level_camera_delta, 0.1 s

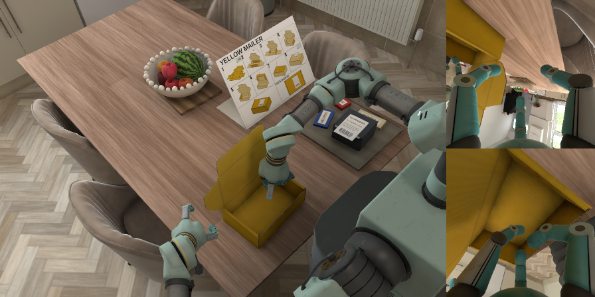R 58 1025 707, -10 99 -3, 73 6 -68, 9, tips 0 0 147, 17 10 108, -16 10 108. L -171 979 565, 4 68 73, -72 52 -45, 76, tips 0 46 146, 40 -23 147, -40 -23 147. Base. Camera 1127, -7 75 66, 100 9 0

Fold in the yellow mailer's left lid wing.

R500500500500500500501t500499501i500500500m500500500 L455491549531500505500t500500500i500500500m501501499 B500500500
